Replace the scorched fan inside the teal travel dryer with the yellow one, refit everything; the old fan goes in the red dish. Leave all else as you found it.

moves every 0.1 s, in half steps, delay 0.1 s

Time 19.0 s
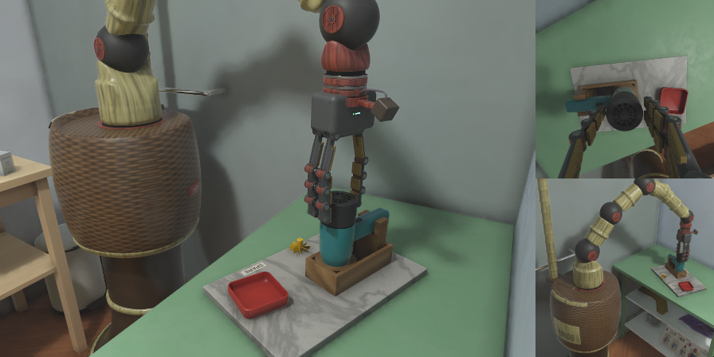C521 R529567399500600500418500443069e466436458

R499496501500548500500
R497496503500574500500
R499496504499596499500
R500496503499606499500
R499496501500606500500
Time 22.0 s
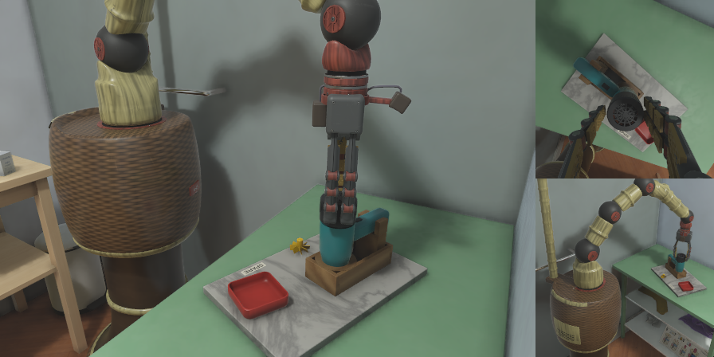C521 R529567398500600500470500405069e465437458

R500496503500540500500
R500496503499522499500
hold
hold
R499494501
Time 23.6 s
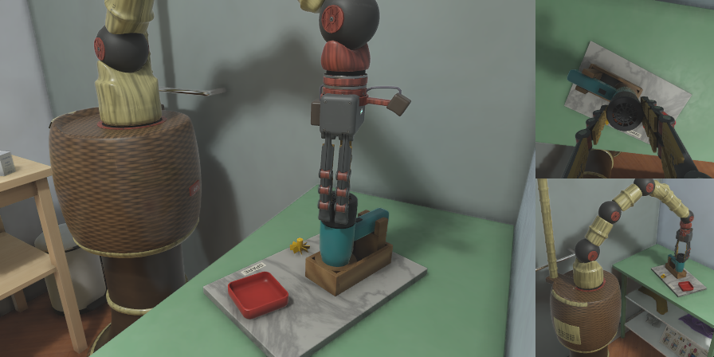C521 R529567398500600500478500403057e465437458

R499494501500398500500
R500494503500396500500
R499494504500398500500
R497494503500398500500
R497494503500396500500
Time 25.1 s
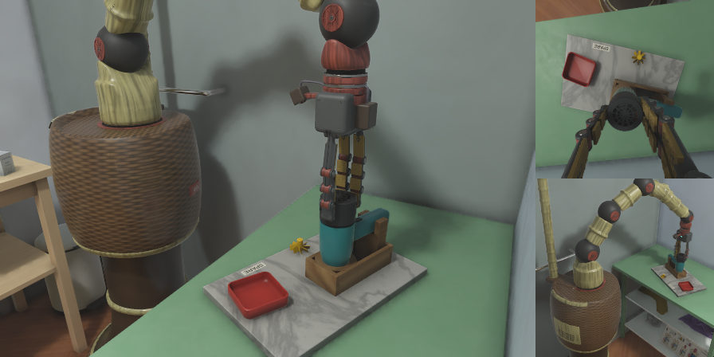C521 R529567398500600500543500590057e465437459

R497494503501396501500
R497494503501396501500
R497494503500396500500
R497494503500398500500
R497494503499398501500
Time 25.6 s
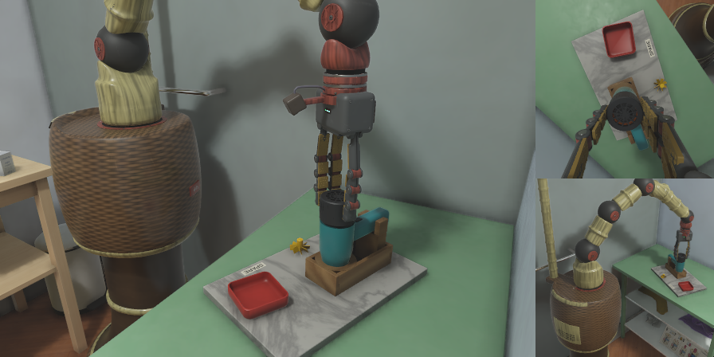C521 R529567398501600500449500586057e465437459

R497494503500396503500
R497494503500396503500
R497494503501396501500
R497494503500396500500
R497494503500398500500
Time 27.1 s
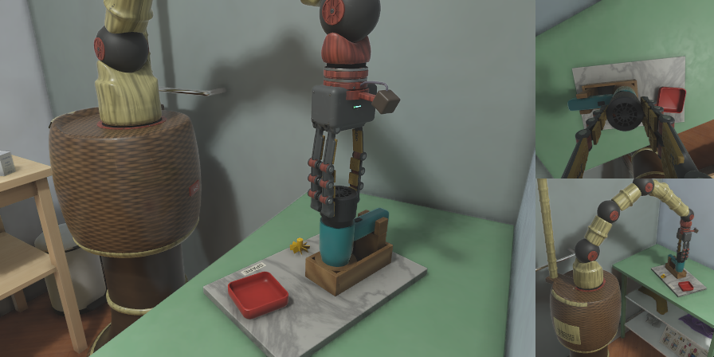C521 R529565398500600500418500443057e465436459

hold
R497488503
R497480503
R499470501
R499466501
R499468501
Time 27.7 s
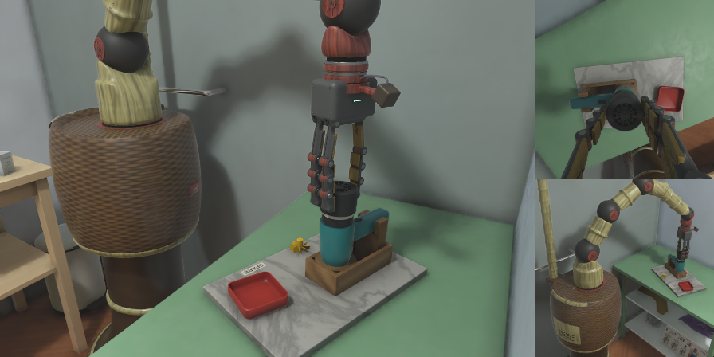C521 R529561398500600500418500443058e463434460

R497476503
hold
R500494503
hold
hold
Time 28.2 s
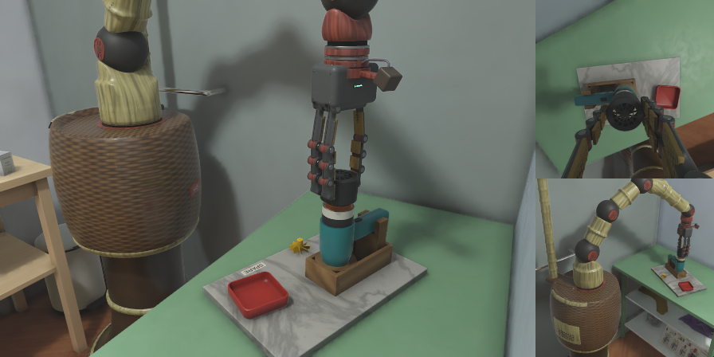C521 R529557398500600500418500443058e463433461

R500492514
R502488528500502500500
R509490555
R514496581500504500500
R518502596500506500500
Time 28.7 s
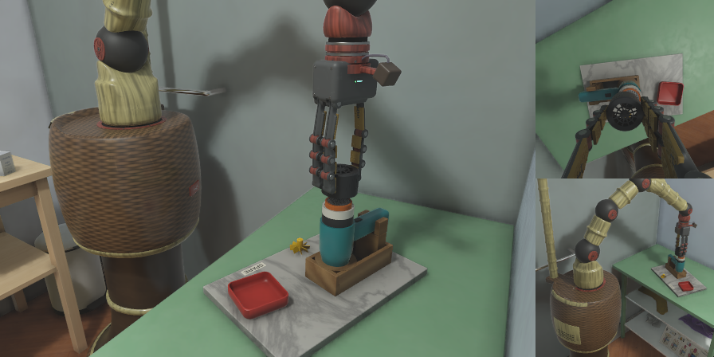C521 R530556407500600500417500444057e463430467

R518512602500506500500
R517538589
R512564570503504500500
R508588543
R503598520
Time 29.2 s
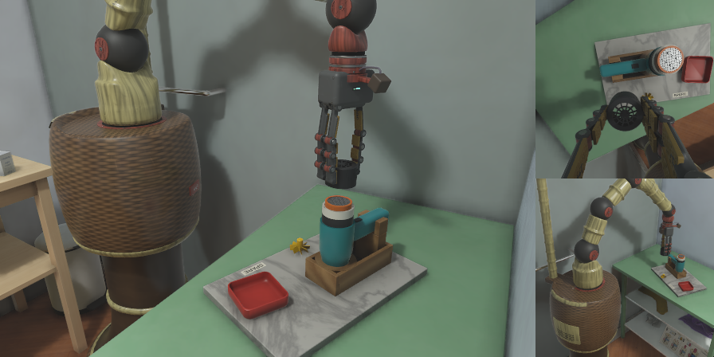C521 R535567429499600500415499448057e469432474

R498602507
R497596503
R497576500
R497554500
R497532503
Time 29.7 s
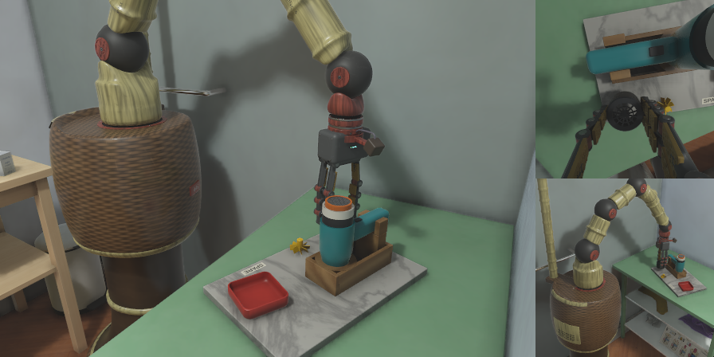C521 R535593431499600501415500448057e477445468

R497516503499500499518
R499506501
hold
hold
hold
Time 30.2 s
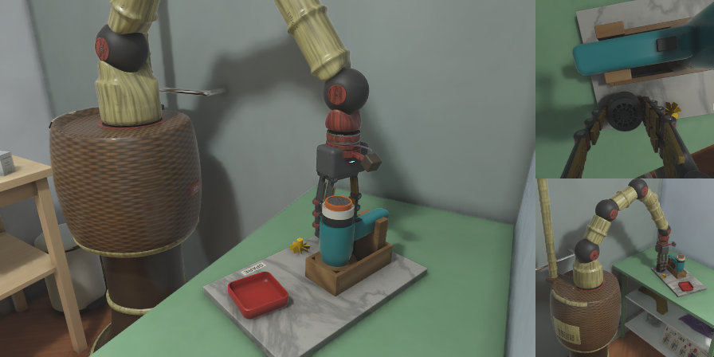C521 R535597431500600500415500448068e478446468

hold
hold
hold
R499486501
R499472501
R499448501
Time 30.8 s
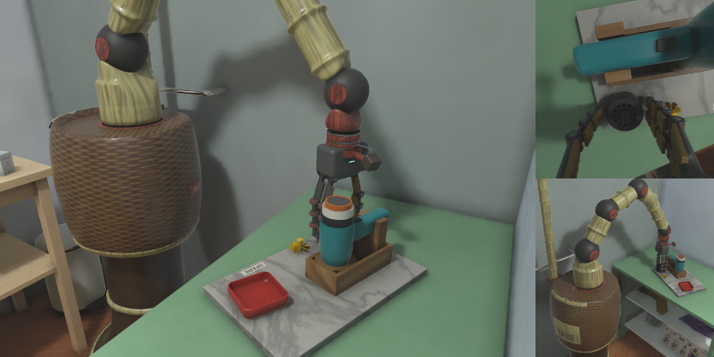C521 R535595431500600500415500448075e477445468

R497428503
R499408501
R499402499
R496402490
R493406479500502500494
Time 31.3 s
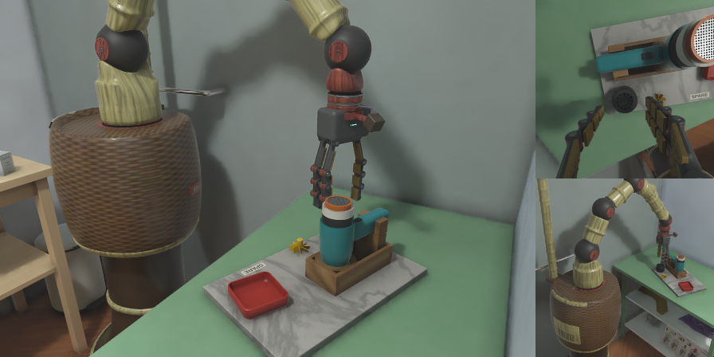C521 R535574430500600500415500448075e468432473

R489420455500512500500
R486440433501524501487
R483466416501530501500
R482484409500530500482
R480494413499528501500
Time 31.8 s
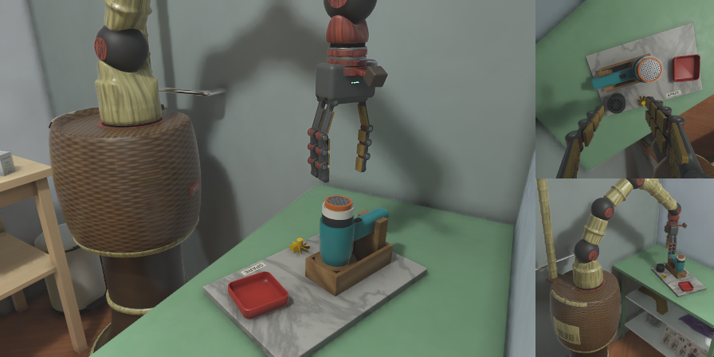C521 R532558414500600501407500464071e463430467

R480496428499526501488
R487498452497518500500
R493500473499508499500
R497500491
hold
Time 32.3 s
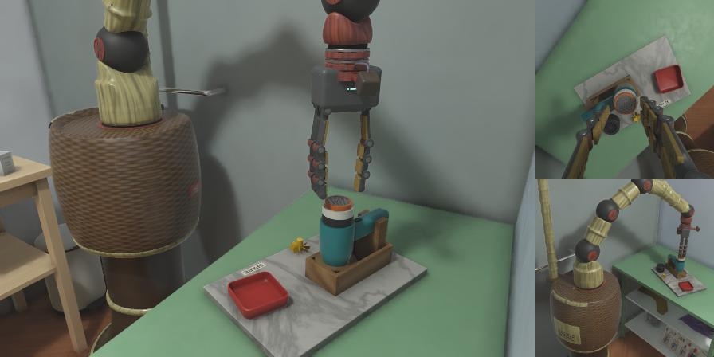C521 R529559399500600501402500480056e463434460

R499496501497500500500
R497496503
Re513502493
hold
hold
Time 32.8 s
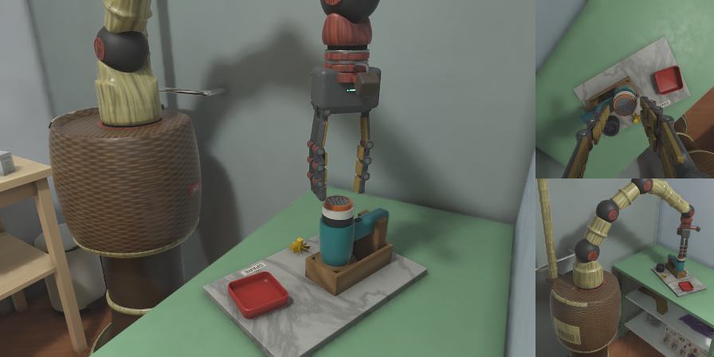C521 R529559398500600500402500480056e463434461

R499508504
R499518504
R497520503
R499512501
R499504501
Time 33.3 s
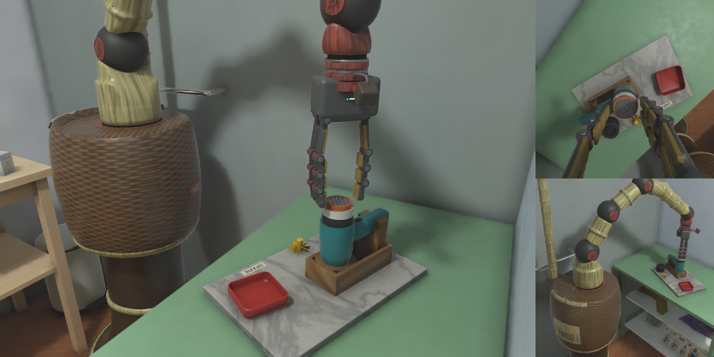C521 R529563399500600500402500480056e464435459

hold
hold
R500494503500500500484
R500496503
R499498501
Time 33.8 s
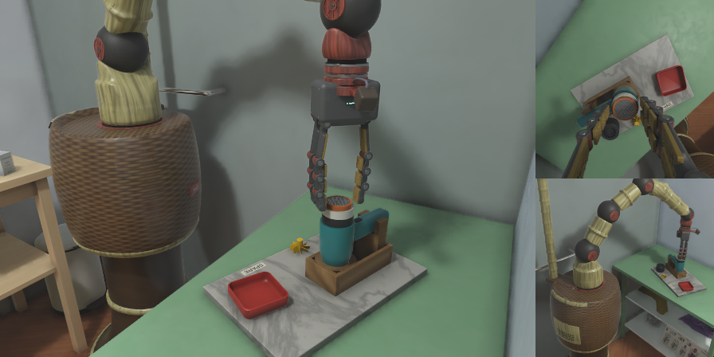C521 R529563399500600500402500480056e464436459

hold
hold
hold
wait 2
R499490504500500500497
R499484504
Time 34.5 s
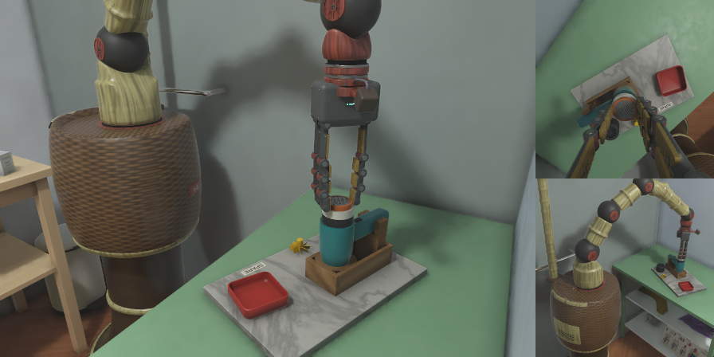C521 R529563398500600500402500480042e464435459

R499480501
R499480501
R497486503
hold
hold
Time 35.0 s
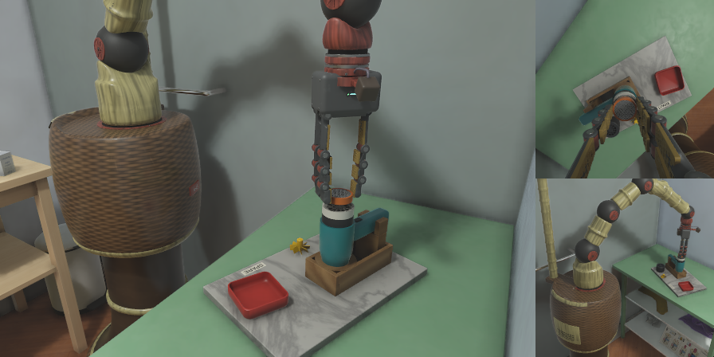C521 R529560398500600500402500480042e463434460

hold
hold
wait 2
R490492507
R476490512
R453490523
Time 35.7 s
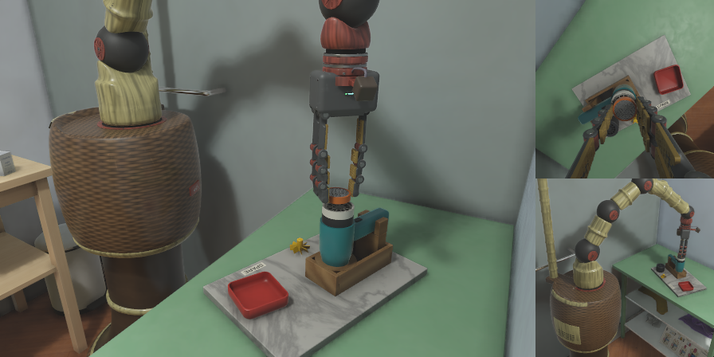C521 R527560399500600500402500480042e462432461

R433494531
R426500536
R432514533
R447544526
R464572518
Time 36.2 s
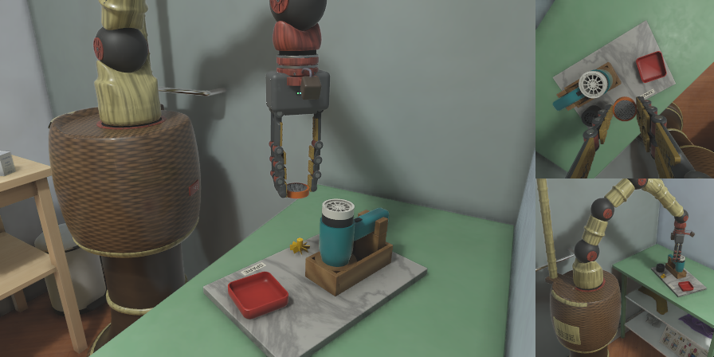C521 R509564407500600500402500480042e453426465

R481590510
R491596506
R496596504
R497588503
R497568503
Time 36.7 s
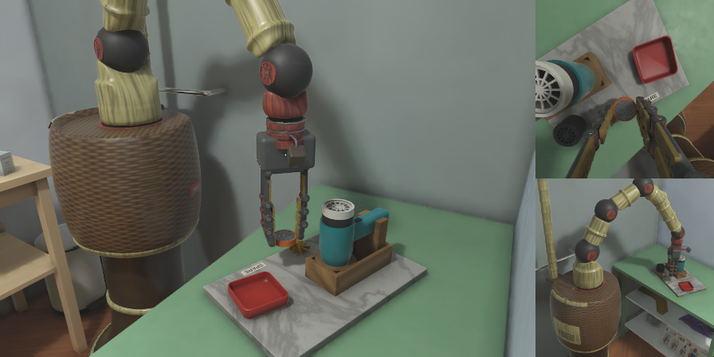C521 R507590408499600501402500480042e461439457

R497548503
R499528504
R500514503499500499514
hold
R499500501
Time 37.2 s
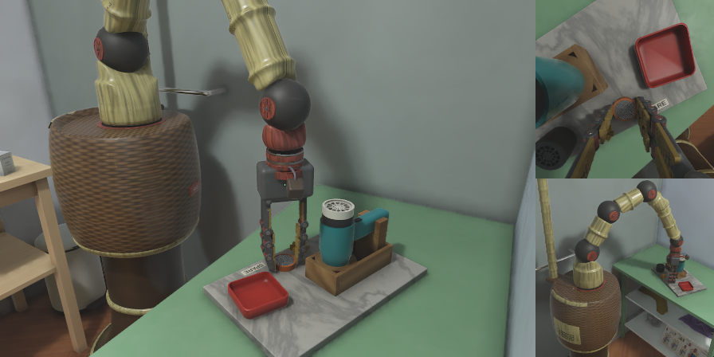C521 R507598409500600500402500480042e463444454

hold
hold
hold
hold
hold
R497484503
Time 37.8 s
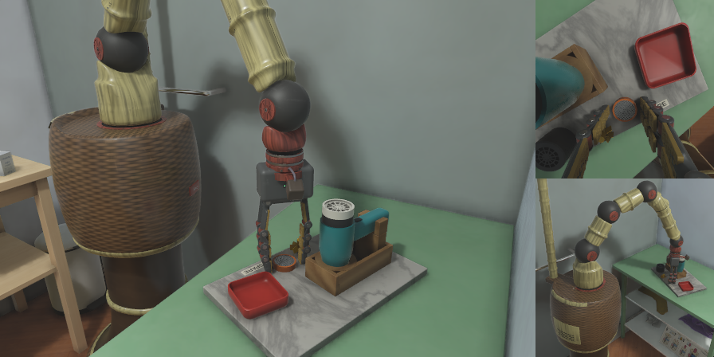C521 R507599408500600500402500480056e464444454

R497466503
R499438501
R500416503
R500398503
R501392501
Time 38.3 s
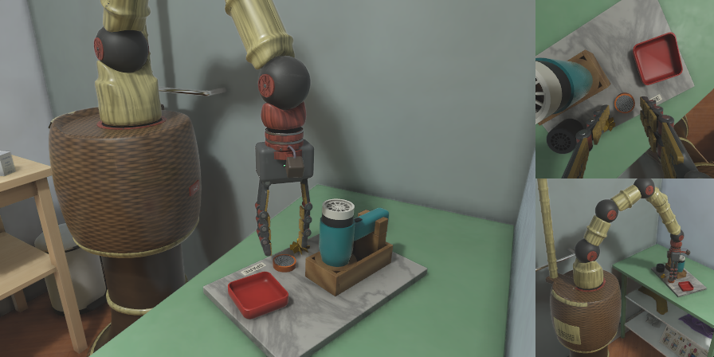C521 R507585409500600500402500480056e458433460

R510394496
R523404492501496501504
R543430481501490501500
R558460474501484501507
R573484469500482500500
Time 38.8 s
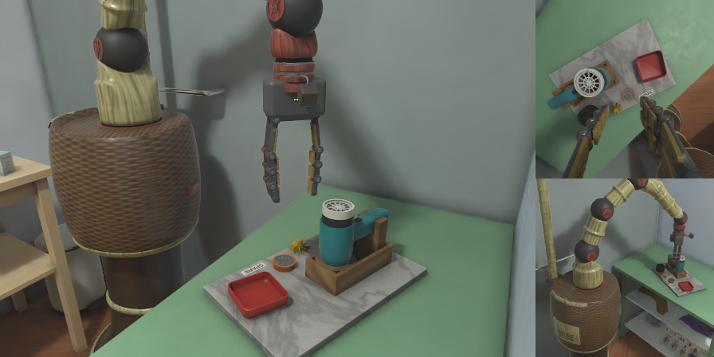C521 R514561405500600500403500475056e456428464

R574494467500482500508
R556500477500486500500
R533502488499492499500
R511498497
hold
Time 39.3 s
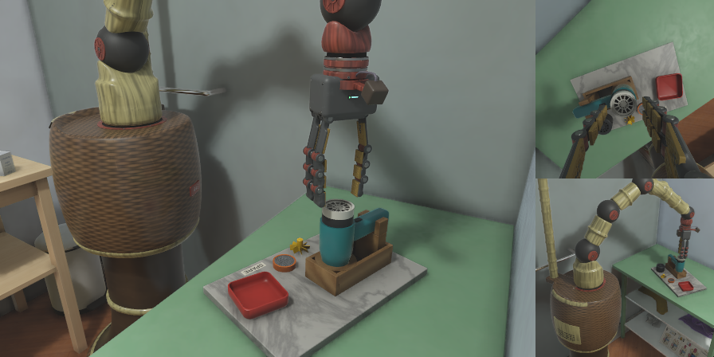C521 R529561398499600500407499463065e464435460

hold
hold
hold
hold
hold
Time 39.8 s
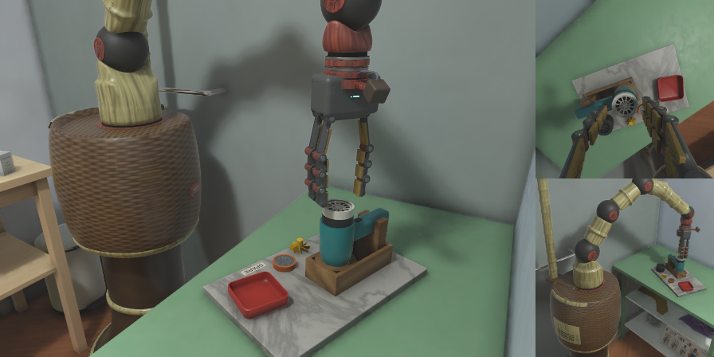C521 R529561398500600500407500463065e464435460

R497498503
hold
hold
hold
R500508503
R500518503
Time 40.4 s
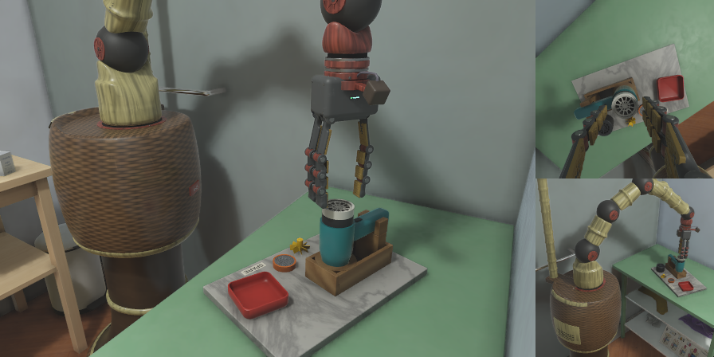C521 R529562398500600500407500463065e464435460

R497522503
R499514501
R497504503
hold
hold
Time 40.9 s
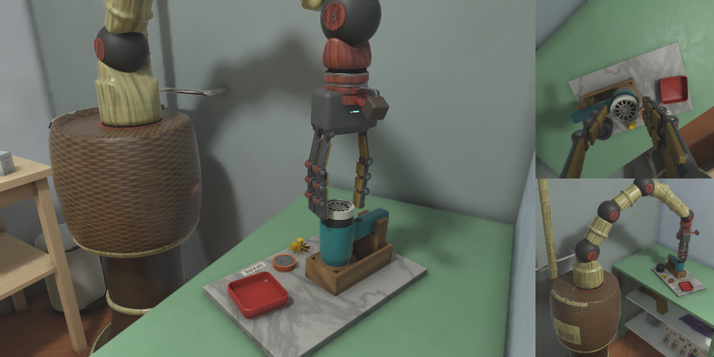C521 R529566398500600500407500463065e465437459

R499496501500500500484
R499498501
hold
R500498503
hold
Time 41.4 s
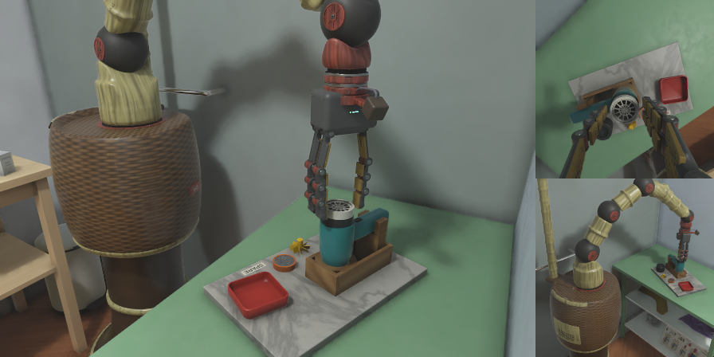C521 R529567398500600500407500463064e465437459

hold
hold
R497496503
hold
R497496503500500500497
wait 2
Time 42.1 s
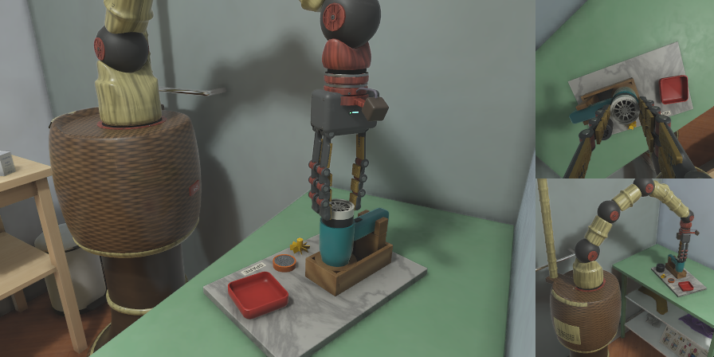C521 R529567398500600500407500463050e465437459

hold
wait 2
R499488501
R499478501
R500470503
R499470504
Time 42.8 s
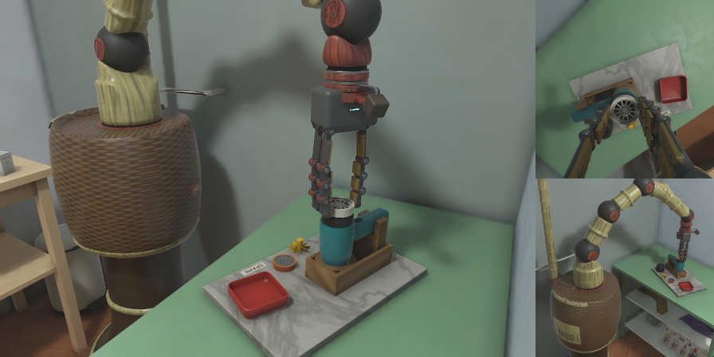C521 R529564398500600500407500463050e464436459

R497480503
R497492503
hold
hold
R494492494
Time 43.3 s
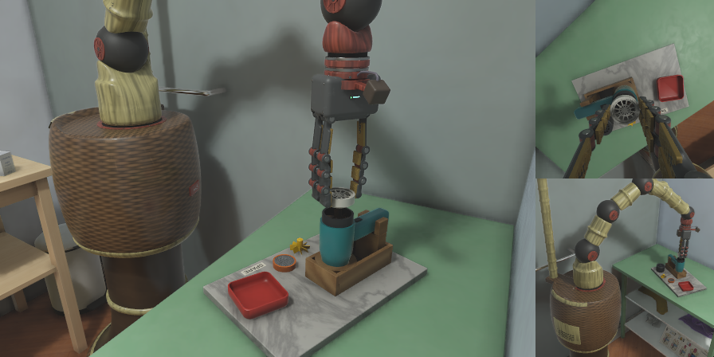C521 R529561398500600500407500463050e464435460

R488490481
R477490459
R467496437
R460502422
R458512419
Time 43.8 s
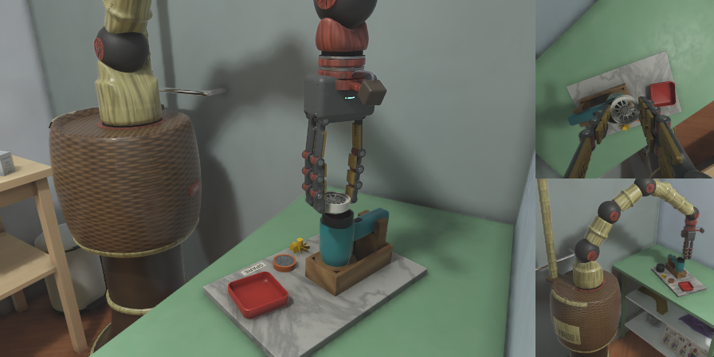C521 R523561387500600500407500463050e461438453

R464536432
R474562450
R485584473
R493592490
R497594500
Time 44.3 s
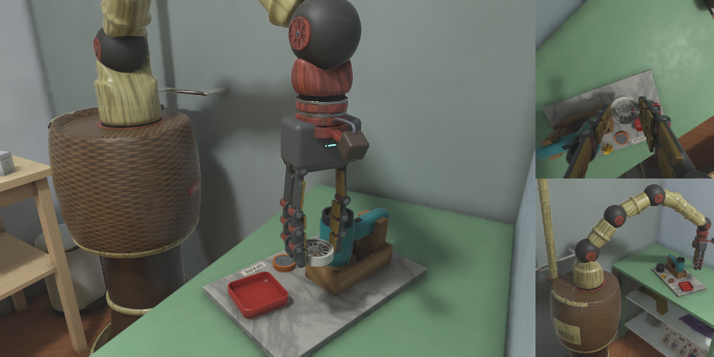C521 R516577372500600501407500463050e462451442

R500588503
R499570504
R499550504
R499528504
R499514504499500499514
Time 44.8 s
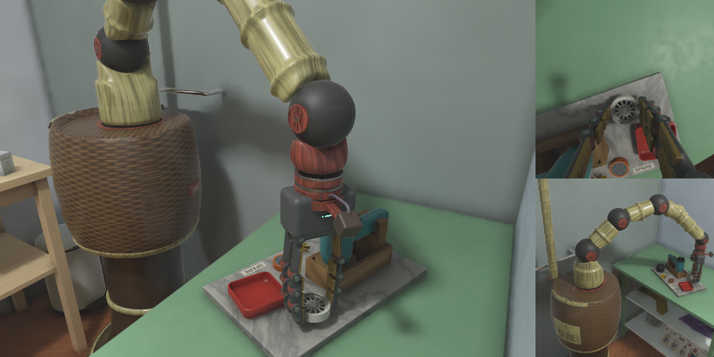C521 R516597372499600501407500463050e465461438

hold
R497500503
R499498501
hold
hold
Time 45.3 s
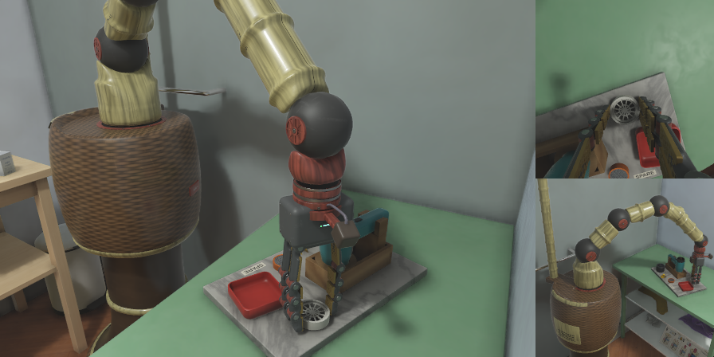C521 R516598372500600500407500463058e466462437

hold
hold
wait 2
R499484504
R499466504
R499438501
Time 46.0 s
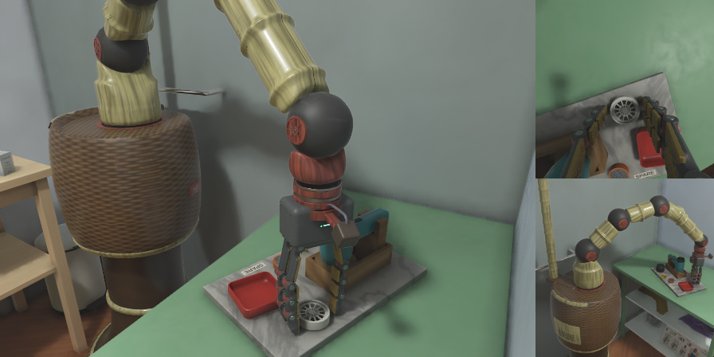C521 R516597372500600500407500463064e465460438

R499416501
R499398504
R500394508
R505404517500506500500
R511422526501518501491
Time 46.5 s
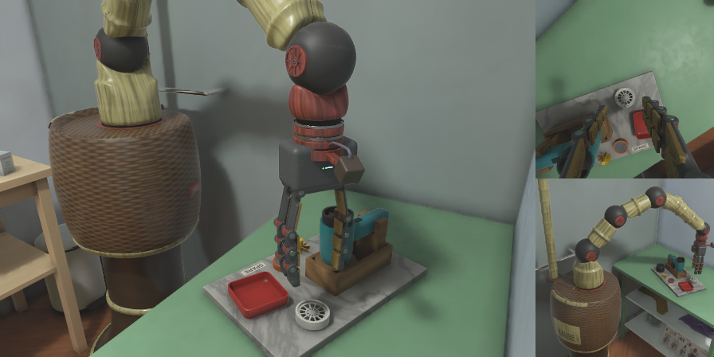C521 R516573373501600499407500464064e460446445

R515444533501548501500
R516464537500578500483
R518478544500592500500
R520484550501594499477
R522492554501594499500
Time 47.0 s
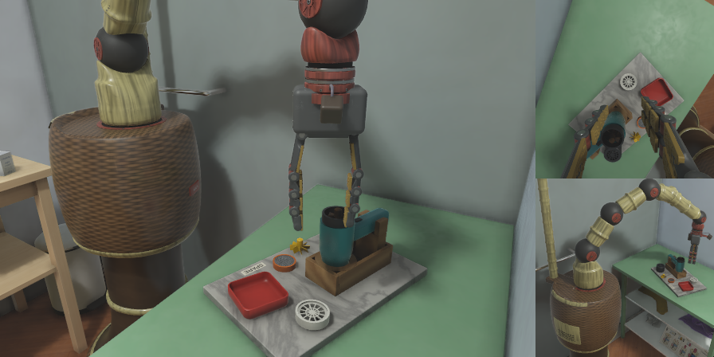C521 R521562383500600500403500524053e461439453

R523496556500594500484
R523496553500594500500
R522496548500590500500
R515498538501564499500
R508502528501536499500
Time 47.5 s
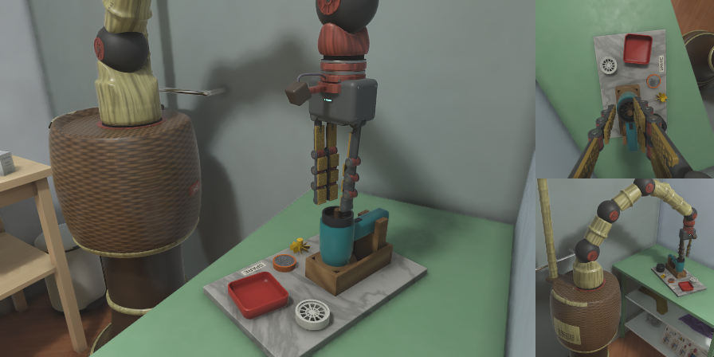C521 R528562396500600500454500589033e463436459

R501500513
R500498503500504500500
R499496501
hold
hold
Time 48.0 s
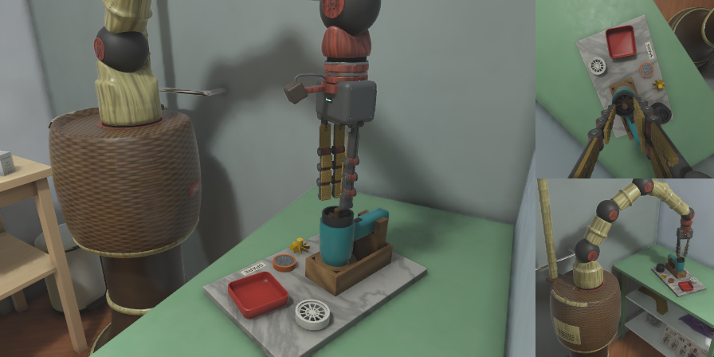C521 R529563398500600500463500593033e464436460

hold
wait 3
R499506504500500500490
R499516504
R500518503
R500514500
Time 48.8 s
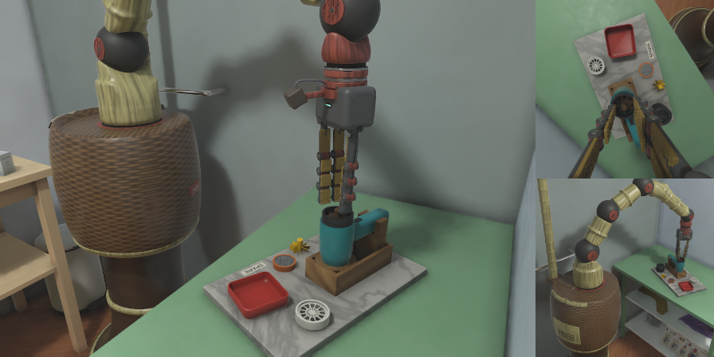C521 R529566399500600500463500593029e465437459

hold
hold
hold
R499496504500500500485
hold
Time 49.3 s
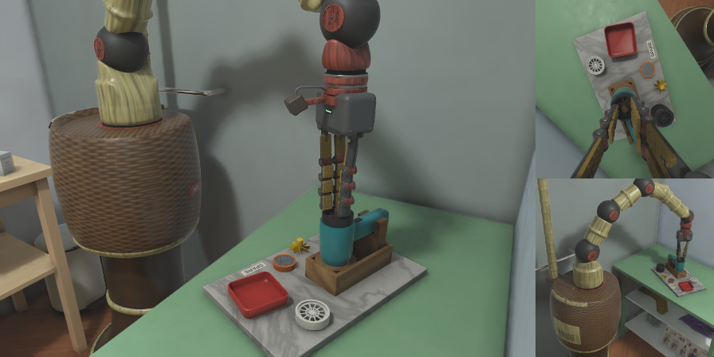C521 R529567398500600500463500593019e465438459

R499498501
hold
R497498503
hold
R497498503500500500497
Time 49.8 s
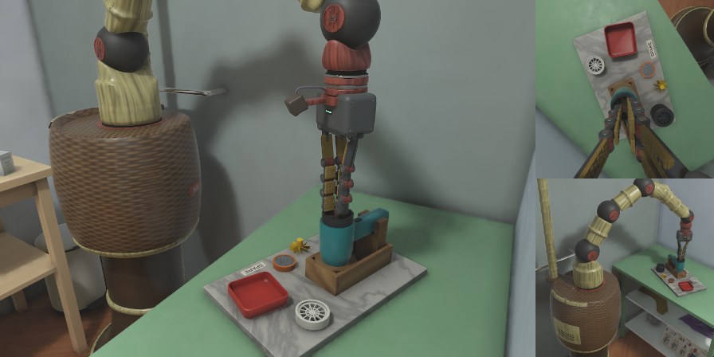C521 R529567398500600500463500593010e465438458

R497498503500500500497
R497498503500500500497
R497498503500500500497
Re511498495
hold
hold
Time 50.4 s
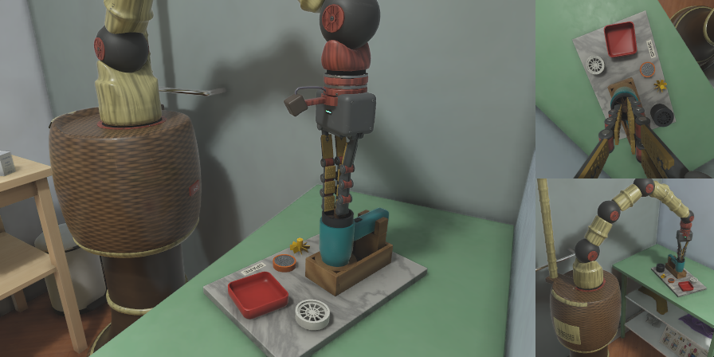C521 R529567398500600500463500593010e465437458

hold
R499496504500486500500
R499494504500470500500
R497492503500452500500
R499490501499436501500
